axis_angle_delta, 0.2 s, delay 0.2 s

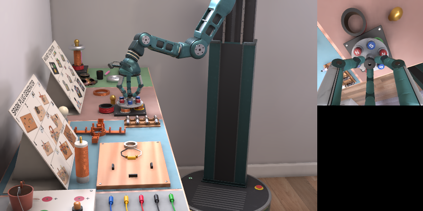R 411 -378 882, 0 0 -100, -83 56 -1, 26, tips 0 -23 151, 19 11 152, -17 10 151. Base. Camera 2237 276 1470, -91 -26 -31, -28 96 1

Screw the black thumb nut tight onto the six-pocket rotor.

position: -0.1 -0.2 -0.1; rotation: 0.00 0.01 1.00 48.2; gripper: 2.7; thumb: 0.0 -0.1 0.0; index: 0.0 0.1 -0.1; middle: 0.0 0.0 -0.1
base: 0.0 0.0 0.0
